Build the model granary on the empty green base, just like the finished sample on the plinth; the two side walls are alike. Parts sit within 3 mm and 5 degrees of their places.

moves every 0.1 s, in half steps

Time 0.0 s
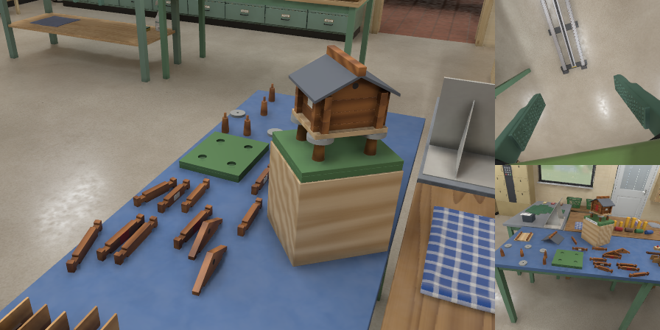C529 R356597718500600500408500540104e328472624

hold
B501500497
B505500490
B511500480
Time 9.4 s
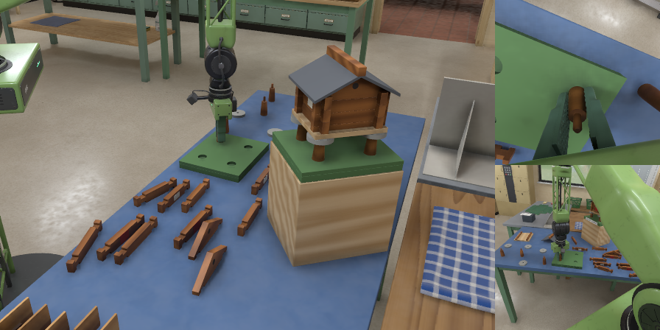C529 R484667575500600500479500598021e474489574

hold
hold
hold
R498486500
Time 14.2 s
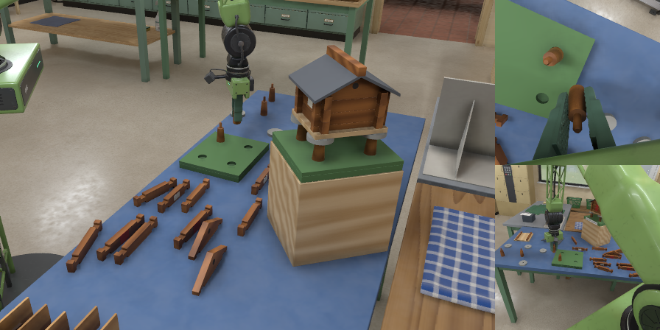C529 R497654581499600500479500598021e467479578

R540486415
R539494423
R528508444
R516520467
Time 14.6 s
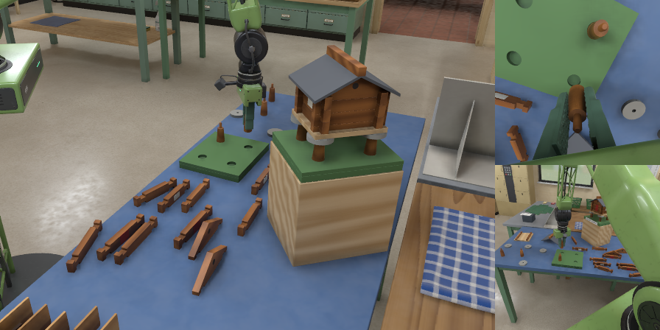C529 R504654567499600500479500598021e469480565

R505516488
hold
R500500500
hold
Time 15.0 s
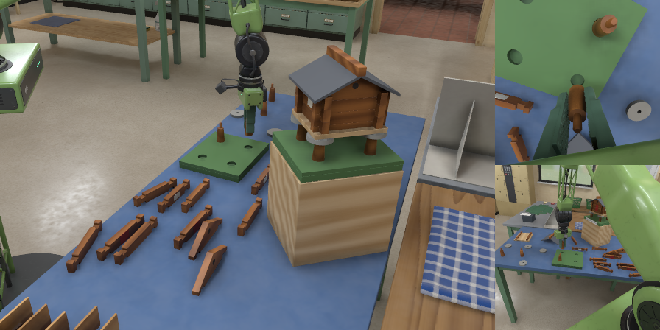C529 R504655566500600500479500598021e470482564

hold
hold
R498522500
R498544500
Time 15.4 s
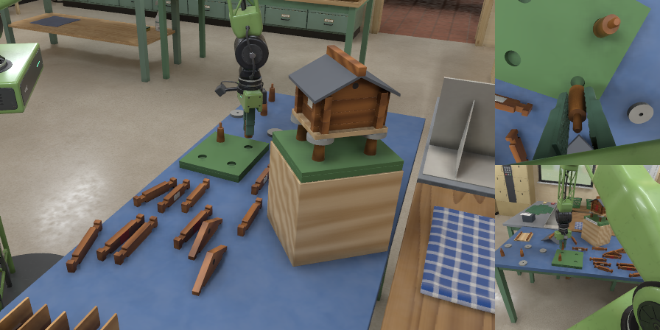C529 R504658566499600500479500598021e471483564

R500548500
R500536500
R500524500
R500516500
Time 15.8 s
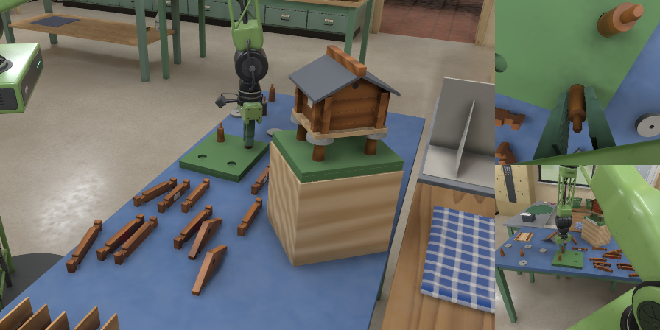C529 R504666566500600500479500598021e476490564

R500512500
R500512500
hold
hold
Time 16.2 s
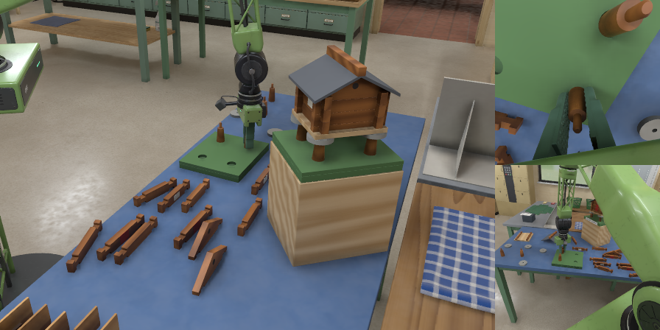C529 R504667566500600500479500598021e477492564

hold
R500502500500500500512
hold
hold
hold
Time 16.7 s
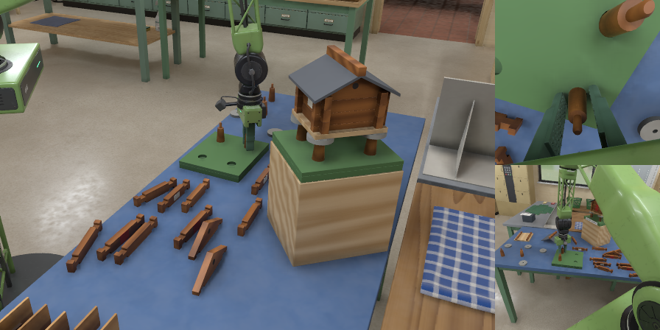C529 R504668566500600500479500598033e477492564

R500486500
R500464500
R500440502
R498428506
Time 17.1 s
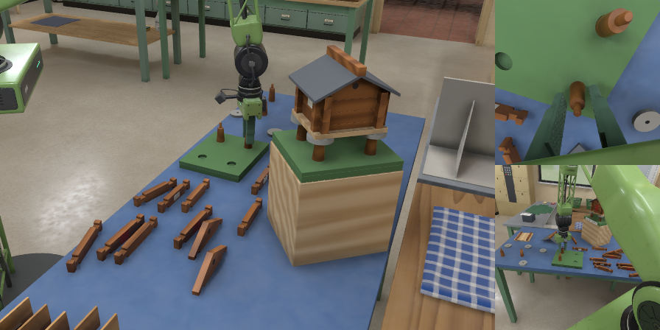C529 R504660566500600500479500598033e473486564

R498432524
R494448551
R489470579
R487488599
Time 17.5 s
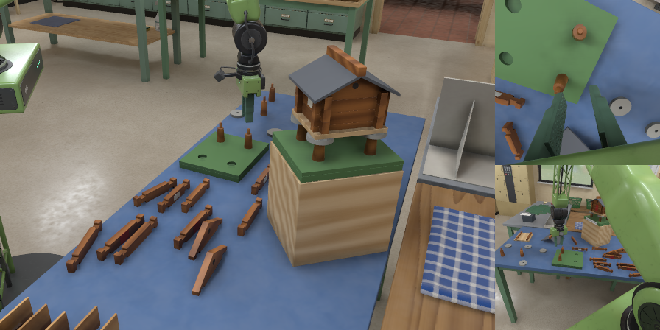C529 R503649576500600500479500598033e466476572

R489500607500500500503
R496504609500500500503
R506506608
R516508607
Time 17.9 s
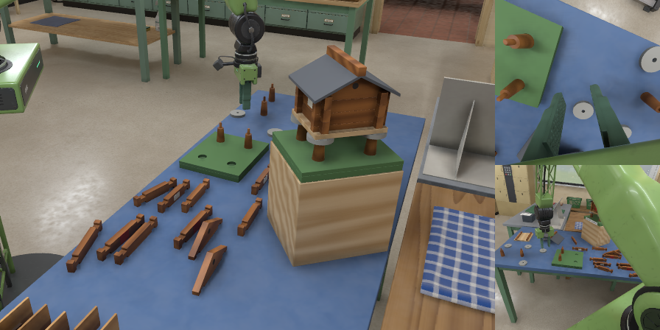C529 R501649600500600500479500598036e463477590

R529508606
R541506603
R547506599
R553508595
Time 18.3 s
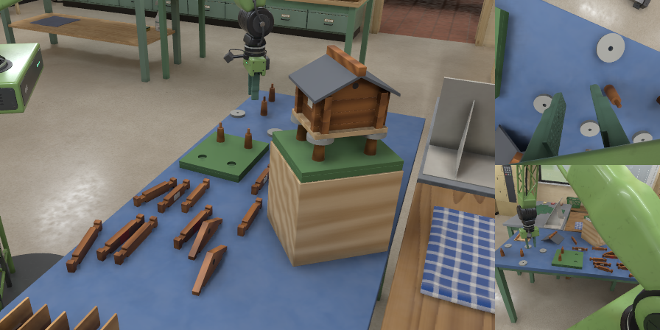C529 R509651622500600500479500598036e463483605

R550506583
R539506563
R523504541
R511500517
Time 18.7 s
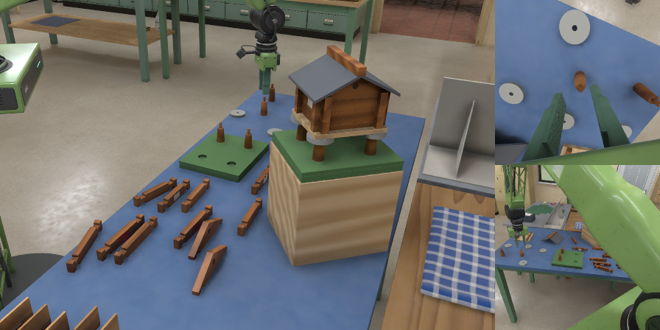C529 R517652637500600500479500598036e463489614

hold
hold
R500500500
R500514500
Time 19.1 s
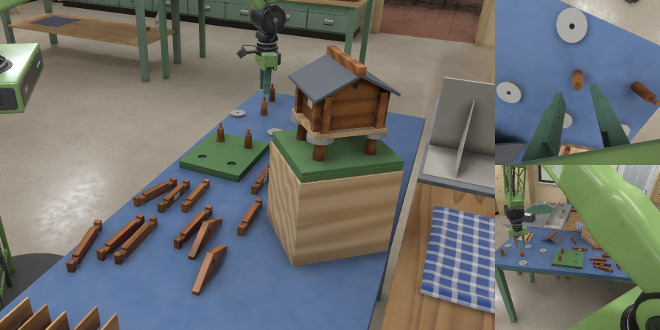C529 R518652637500600500479500598036e463489614

R500540500
R500560500
R500564500
R500556500
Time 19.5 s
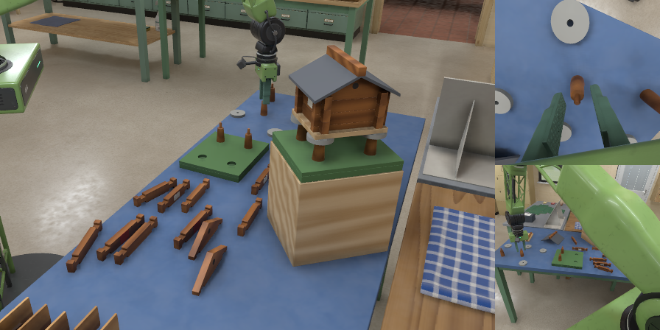C529 R518663637500600500479500598036e468497616

R500544500
R500530500
R500518498
R500510498
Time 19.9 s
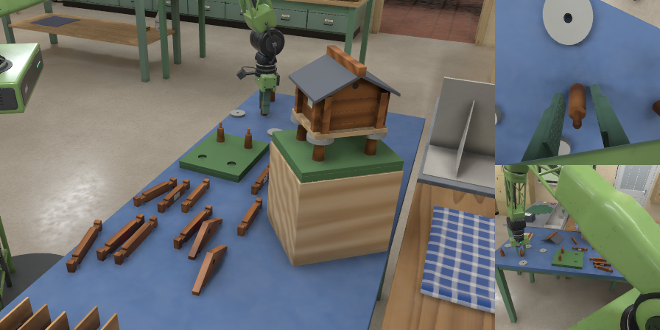C529 R518670637500600500479500598036e470503617

hold
hold
R500500502500500500478
hold
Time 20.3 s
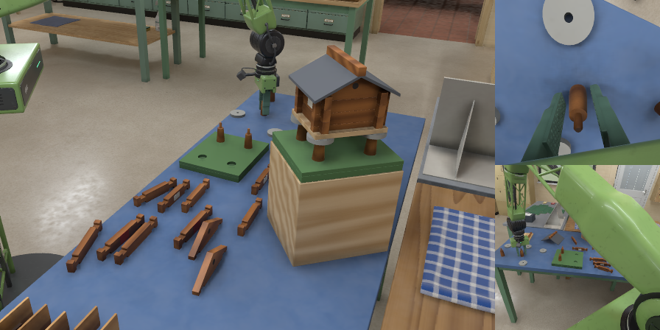C529 R518670637500600500479500598035e471504617

R500500500
hold
hold
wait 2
R500500500500500500490
